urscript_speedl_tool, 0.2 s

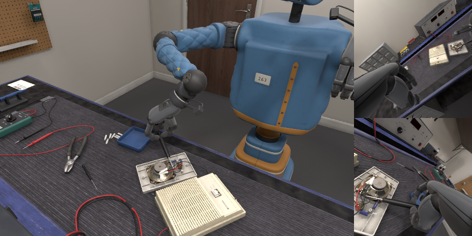R -54 493 628, -2 100 7, -99 -1 -13, 0, tips 17 38 108, 25 59 109, 6 45 63, -14 43 56. L 403 268 533, 0 100 0, 55 0 84, 22, tips 17 -27 124, 25 -66 125, 6 -66 125, -14 -67 121. Camera 548, 0 55 83, 100 0 0

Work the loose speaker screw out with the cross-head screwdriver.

speedl(in_tool([0.007, -0.005, 0.005, -0.01, 0.03, 0.04]), a=5) # right
rq_move(255) # right
set_thumb([0.000, 0.000, 0.000]) # right
set_index([0.000, 0.000, 0.000]) # right
set_middle([0.000, 0.000, 0.000]) # right
set_ring([0.000, 0.000, 0.000]) # right
speedl(in_tool([0.000, 0.000, 0.000, 0.00, 0.00, 0.00]), a=5) # left
rq_move(196) # left
set_thumb([0.000, 0.000, 0.000]) # left
set_index([0.000, 0.000, 0.000]) # left
set_middle([0.000, 0.000, 0.000]) # left
set_ring([0.000, 0.000, 0.000]) # left
